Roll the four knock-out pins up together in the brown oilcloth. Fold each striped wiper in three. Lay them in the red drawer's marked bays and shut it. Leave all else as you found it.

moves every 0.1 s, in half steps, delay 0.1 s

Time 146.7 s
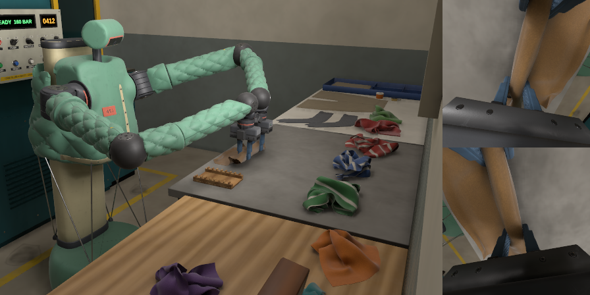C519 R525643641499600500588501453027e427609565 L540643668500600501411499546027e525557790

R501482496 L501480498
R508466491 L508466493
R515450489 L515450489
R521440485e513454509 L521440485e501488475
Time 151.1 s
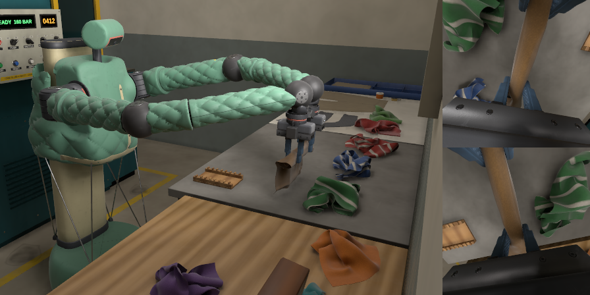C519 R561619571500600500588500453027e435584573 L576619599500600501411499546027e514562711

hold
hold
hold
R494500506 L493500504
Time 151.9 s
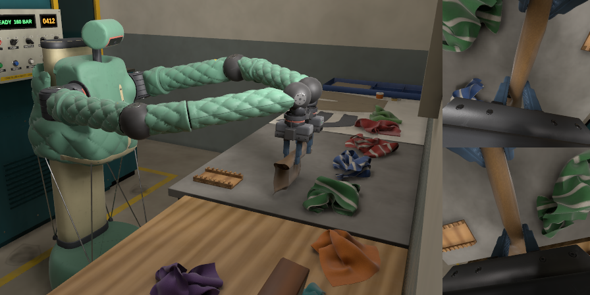C519 R559621572500600500588500453027e433586571 L574622599500600501411499546027e515562713

R478514515 L478514515e504518499
R476512516 L476514516e504516499
R475512514 L476512516e504516501
R475512514 L475512514e504520499
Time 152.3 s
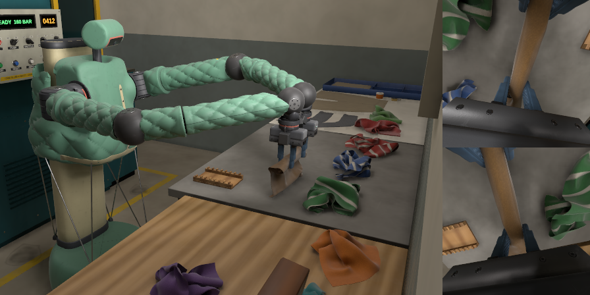C519 R555626575500600500588500453027e428590566 L569626602500600501411499546027e517561719

R475514514 L475512514
R476514516 L475514514
R478514515 L478514515
R477514513 L477516513
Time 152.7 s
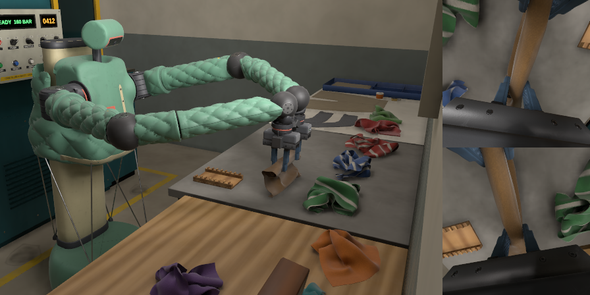C519 R550630577500600500588500453027e424593562 L565630605500600501411499546027e519561724

R479516513 L479516513
R479518513 L479518513
R479518513 L479518513
R479518513 L479518513e503518495
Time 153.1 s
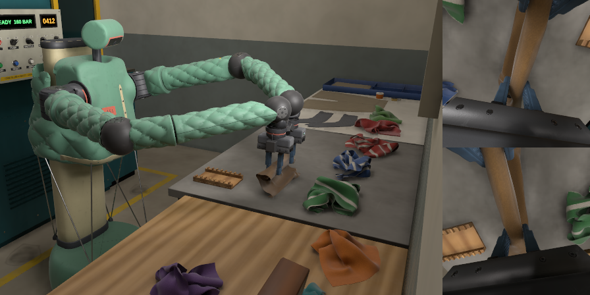C519 R546634579500600500588500453027e422595560 L561634607500600501411499546027e520562727

R479516513 L479516513e502516493
R479516513 L479516513e504520493
R479516513 L479516513e505524494
R479518513 L479518513e505522494
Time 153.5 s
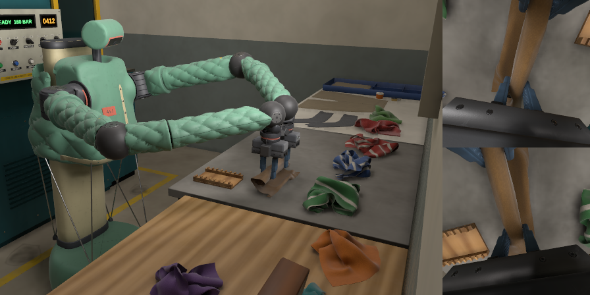C519 R542639581500600500588500453027e417598557 L556639609500600501411499546027e522562730

R479516513 L479516513
R479514513 L479516513
R479514513 L479514513
R482510510 L482510510
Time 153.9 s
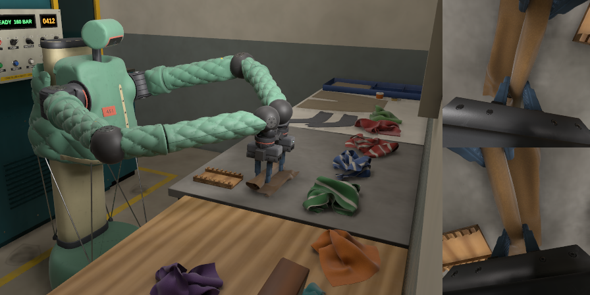C519 R538643583500600500588500453027e415600555 L553643611500600501411499546027e522562732

R488504508 L488504508
R494500506
hold
L499496502500502500500
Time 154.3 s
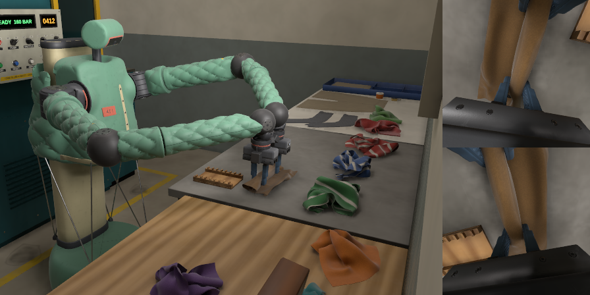C519 R535646585500600500588500453027e413602553 L550646612500600501411499546027e523563734

hold
hold
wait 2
L499494504
hold
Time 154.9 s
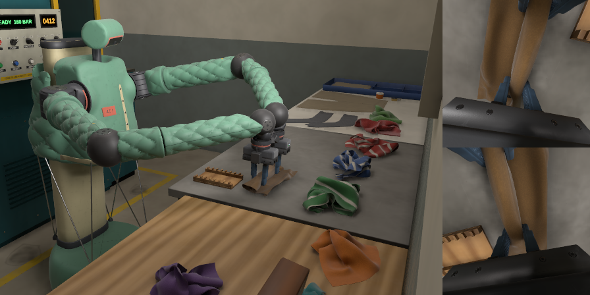C519 R535646585500600500588500453027e413602554 L550646612500600501412499547027e523563734

hold
hold
hold
hold
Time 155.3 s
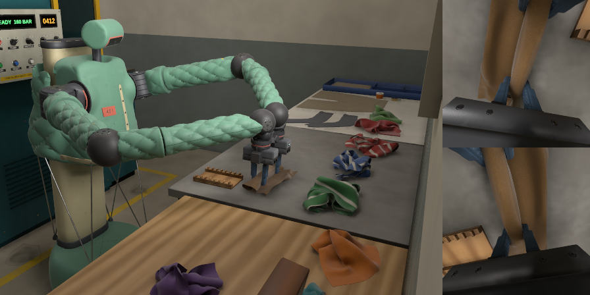C519 R535646585500600500588500453027e413602554 L550646612500600501412499547027e523563734

R499496502 L499496502
R497500503 L497500505
R497502503 L497502505
R497500503 L497500503
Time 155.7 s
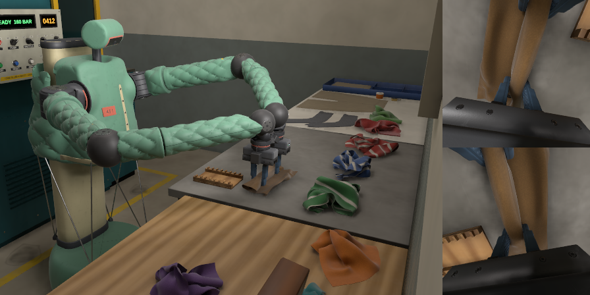C519 R535646585500600500588500453027e413602553 L550646613500600501412499547027e523564734

L497498503
R499496502
hold
hold
R501496502500500500510 L501498502500500500510
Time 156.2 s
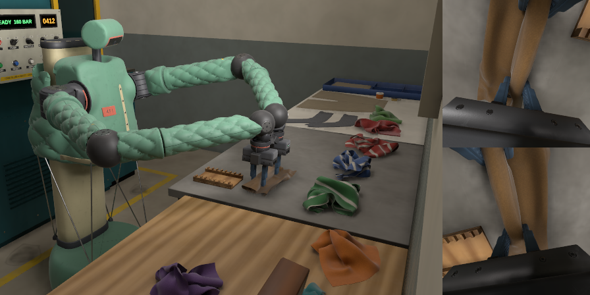C519 R535647585500600500588500453027e413602553 L550647613500600501412499547027e523564734

R502496501500500500512 L502496499500500500512
R504496499 L504496499
R506494498500500500515 L504496499500500500507
R506494498 L506496500
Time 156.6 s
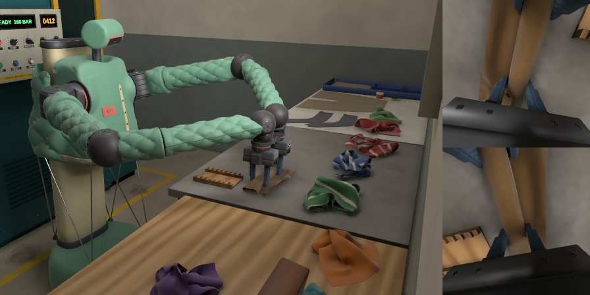C519 R536647584500600500588500453045e413602554 L550647612500600501412499547046e523564734

R504496501500500500507 L506496500500500500506
R504496499 L506496500
R504496499500500500506 L504496499500500500506e495512478
R506494498 L504494499
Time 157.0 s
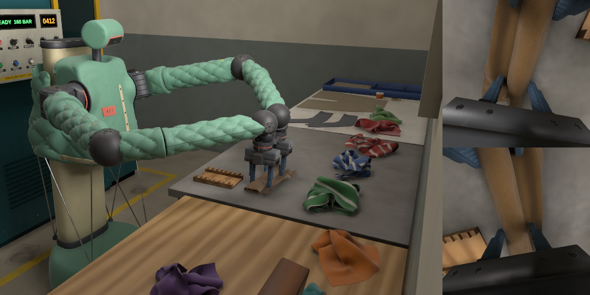C519 R537646584500600501588501453058e414602554 L552646612499600501412499547058e523565733

R504496499500500500506 L504494499499500498506
R504496499 L506496500
R504496499 L504496501
L502496499
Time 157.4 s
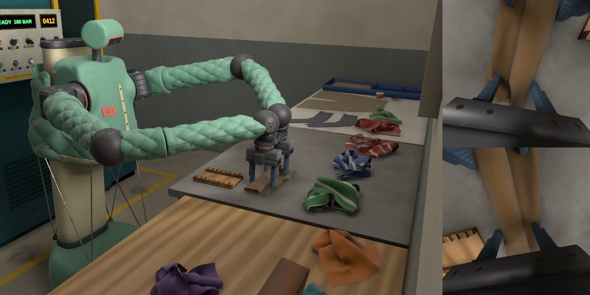C519 R538646583499600501588501453064e415602555 L553646611500600501412500547064e523564732

R501496502 L500496500
hold
hold
R499488502 L497488503
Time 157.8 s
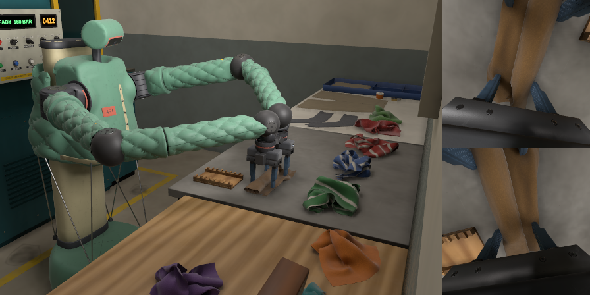C519 R539646583499600501588501453064e415602555 L553646611500600501412500547064e523564732

R497478503 L497478503
R497466503 L497466503
R495460504499500498485 L495462506500500500485
R494464506 L494466506
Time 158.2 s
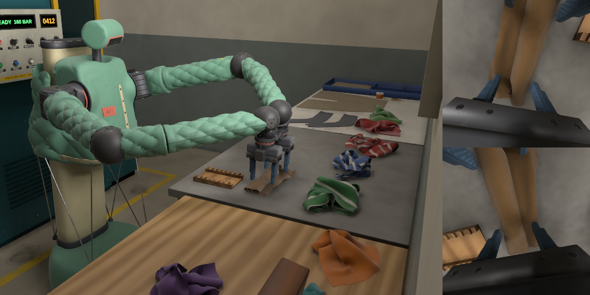C519 R538641583500600501588500453064e415600555 L553641611500600501412500547064e522562733

R490474507498500501464 L490476507500500500465
R488484508 L488482508e498502492
R488488508500500500492 L488486510500500500484e498502494
R488490508 L488490508e500508492
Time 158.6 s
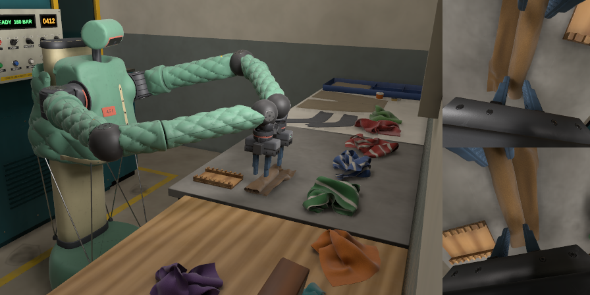C519 R536637584500600500588500453020e414598554 L551638612500600501412500547020e522560734

R492492507 L491492505e501514489
R495494504 L495494504e500514485
hold
hold
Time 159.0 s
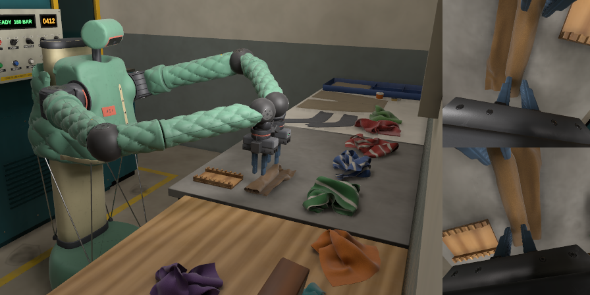C519 R535637585500600500588500453020e413598553 L550637613500600501412500547020e522558735

hold
R494506506500500500489 L493506504498500501490
R490514509 L490514507
R492512507 L492512507
hold
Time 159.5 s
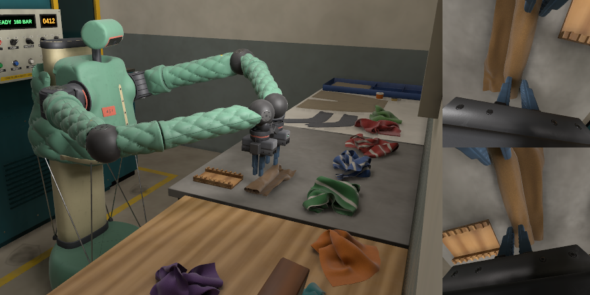C519 R534638585500600500588500453009e412599553 L549638613500600500412500547019e522559736

hold
R499496502
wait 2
L499498502
R499498502 L499500502
R499500502 L499500502
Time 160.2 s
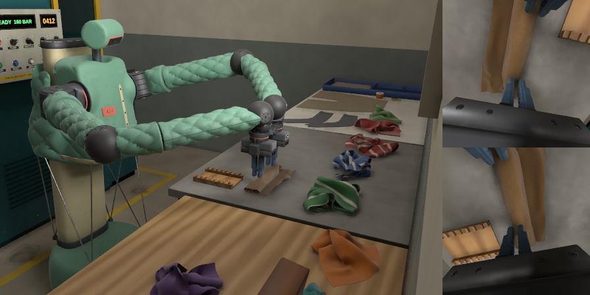C519 R534639586500600500588500453009e412599553 L548639613500600500412500547010e523559736

R499500502 L499500502
R499500502 L499500502
R499500502 L499502502
R499500502
